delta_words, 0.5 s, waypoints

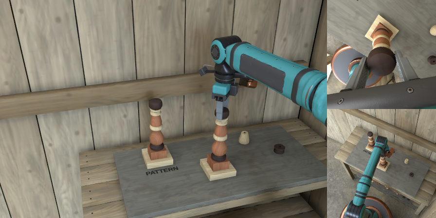R 194 552 988, 0 100 0, 44 0 90, 49. Camera 1602, -1 48 88, 100 2 0

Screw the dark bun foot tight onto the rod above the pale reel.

R up 2 cw 1 open 35
